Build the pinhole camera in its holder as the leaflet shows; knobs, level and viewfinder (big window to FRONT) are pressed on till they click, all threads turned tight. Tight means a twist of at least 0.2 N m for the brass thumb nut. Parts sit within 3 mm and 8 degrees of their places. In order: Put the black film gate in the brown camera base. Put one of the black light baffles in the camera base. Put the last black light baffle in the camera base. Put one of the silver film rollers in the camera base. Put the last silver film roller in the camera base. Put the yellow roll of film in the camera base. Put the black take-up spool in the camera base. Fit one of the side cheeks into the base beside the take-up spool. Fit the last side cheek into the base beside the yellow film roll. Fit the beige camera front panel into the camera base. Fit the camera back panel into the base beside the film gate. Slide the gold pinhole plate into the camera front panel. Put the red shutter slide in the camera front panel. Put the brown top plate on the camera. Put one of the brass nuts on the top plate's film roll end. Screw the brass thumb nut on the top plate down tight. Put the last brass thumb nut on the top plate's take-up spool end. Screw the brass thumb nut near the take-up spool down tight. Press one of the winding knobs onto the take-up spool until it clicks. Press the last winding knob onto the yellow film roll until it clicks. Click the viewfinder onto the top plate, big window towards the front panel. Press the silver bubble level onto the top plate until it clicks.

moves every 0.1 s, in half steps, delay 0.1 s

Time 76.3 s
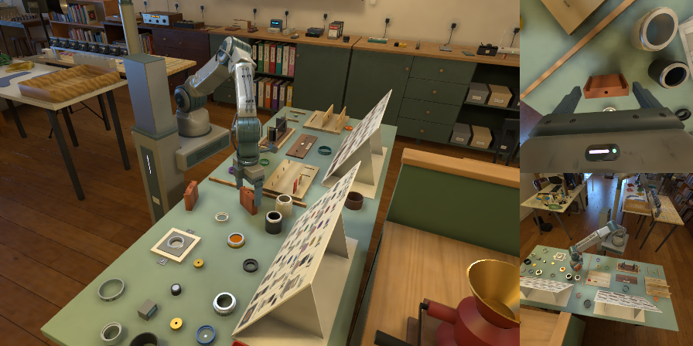C533 R496661458499600501557501418096e483568538

hold
R499498503500500500460
R499498503500500500460
R500498500500500500460
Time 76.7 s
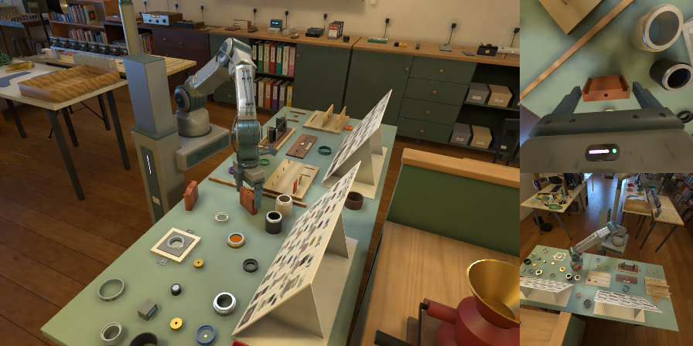C533 R496662458500600501557501418095e483569537

R500500500500500500490
R500500500500500500490
R500500500500500500490
hold
hold
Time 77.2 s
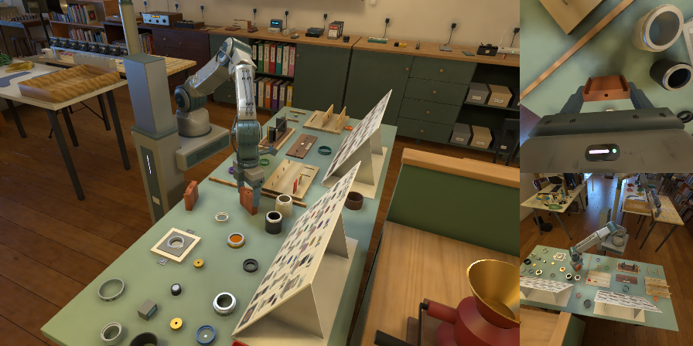C533 R496662458499600500557501418077e483569537

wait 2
R500474506
R503450516500498500500
R508432542500494500500
R511434568500490500500
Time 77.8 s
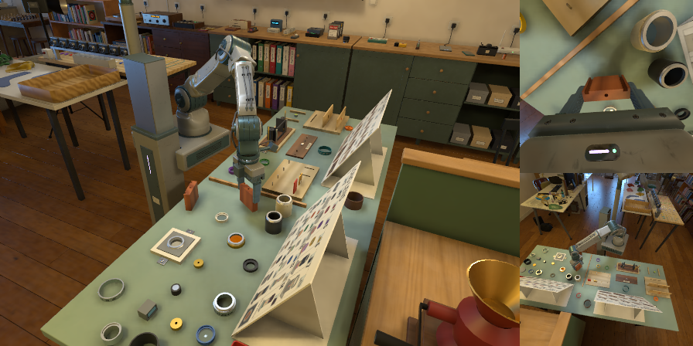C533 R496658459500600500557501418077e482566539

R516442588500488500500e491438577
R515454598501486502500
R519466603501484502500
R518472606500484500500
